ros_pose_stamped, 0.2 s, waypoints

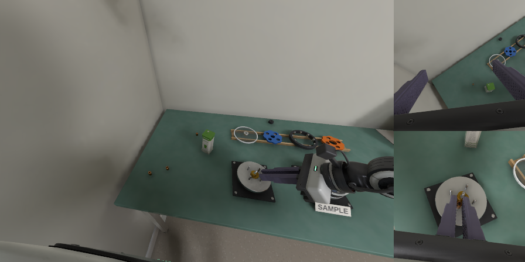R 406 -186 88, 33 55 -77, 87 -50 1, 11. L 586 183 602, 57 -31 -76, -48 -88 0, 128. Base. Camera 151 13 517, 71 11 -70, 16 -99 0
right_pose: {position: {x: 0.4057, y: -0.1861, z: 0.0880}, orientation: {x: -0.813, y: -0.470, z: -0.298, w: 0.168}}
right_gripper: {position: 0.0110}
left_pose: {position: {x: 0.5861, y: 0.1834, z: 0.6023}, orientation: {x: 0.909, y: -0.231, z: 0.337, w: 0.086}}
left_gripper: {position: 0.1280}
base: {forward: 0.0000, left: 0.0000, turn_left: 0.000}

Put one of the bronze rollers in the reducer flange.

right_pose: {position: {x: 0.4057, y: -0.1863, z: 0.0856}, orientation: {x: -0.814, y: -0.470, z: -0.299, w: 0.168}}
right_gripper: {position: 0.0080}
left_pose: {position: {x: 0.5862, y: 0.1835, z: 0.6022}, orientation: {x: 0.909, y: -0.231, z: 0.337, w: 0.086}}
